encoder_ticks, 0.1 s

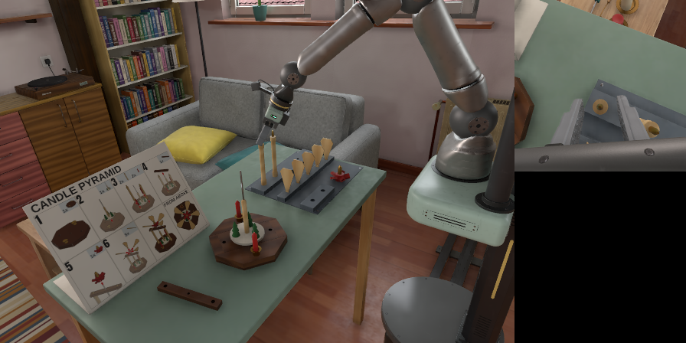R joints -24 25 5 104 -5 23 4, 571 286 185, 42 23 -88, 48 -88 0, 38. Torso joints 479. Base. Camera -86 1103 642, 56 -67 -48, -79 -61 -7
1771,2327,2104,3231,1993,2313,2093,38,479,0,0,2048

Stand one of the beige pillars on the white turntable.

1771,2331,2104,3229,1992,2311,2093,38,479,0,0,2048
